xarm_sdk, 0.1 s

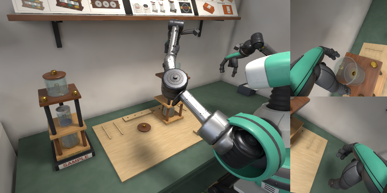R 436 -249 351, 0 0 -100, 98 -17 0, 64, tips 15 7 125, 24 86 125, 7 87 125, -10 40 66, -22 39 59. L 624 20 412, 2 0 -100, -79 62 -1, 88, tips 15 4 125, 24 -99 126, 6 -100 126, -10 -40 66, -22 -39 59. Base. Camera -79 665 660, 74 -48 -46, -54 -84 2
right.set_servo_cartesian([436.1, -249.1, 350.6, -179.9, 0.2, 80.0])
right.set_gripper_position(567)
right.move_thumb(14.9, 7.4, 124.7)
right.move_index(23.8, 86.4, 125.4)
right.move_middle(6.5, 86.5, 125.5)
right.move_ring(-9.8, 39.8, 65.9)
right.move_little(-21.5, 39.4, 59.1)
left.set_servo_cartesian([624.1, 19.6, 411.9, -179.4, 0.8, -128.1])
left.set_gripper_position(782)
left.move_thumb(15.0, 3.7, 124.8)
left.move_index(24.1, -99.2, 125.8)
left.move_middle(6.1, -100.0, 125.5)
left.move_ring(-9.6, -40.2, 65.5)
left.move_little(-21.5, -38.8, 59.3)
base.move(0.0, 0.0, 0.0)

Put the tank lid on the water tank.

right.set_servo_cartesian([436.1, -248.6, 350.5, -179.9, 0.2, 80.0])
right.set_gripper_position(563)
right.move_thumb(14.9, 7.7, 124.7)
right.move_index(23.8, 86.2, 125.4)
right.move_middle(6.6, 86.4, 125.4)
right.move_ring(-9.8, 39.8, 66.0)
right.move_little(-21.3, 39.4, 58.4)
left.set_servo_cartesian([629.7, 58.1, 418.4, -178.7, 0.6, -125.6])
left.set_gripper_position(612)
left.move_thumb(15.0, -6.3, 124.8)
left.move_index(24.1, -88.2, 125.8)
left.move_middle(6.1, -89.0, 125.5)
left.move_ring(-9.7, -40.2, 65.7)
left.move_little(-21.3, -38.9, 59.8)
base.move(0.0, -0.1, 0.0)
